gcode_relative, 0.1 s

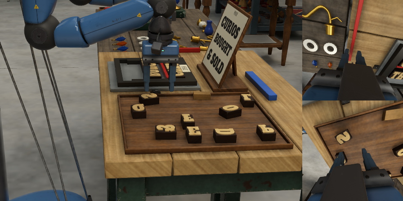R 377 -294 75, 0 1 -100, 98 -18 0, 57. L 541 278 51, 0 -1 -100, -13 -99 1, 25. Base. Camera 39 -1546 536, 23 90 -36, 97 -24 2

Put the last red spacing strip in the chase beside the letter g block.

T1 G91 G1 X-3.5 Y-28.0 Z-0.5 A0.0 B0.0 C-0.6 S56.9
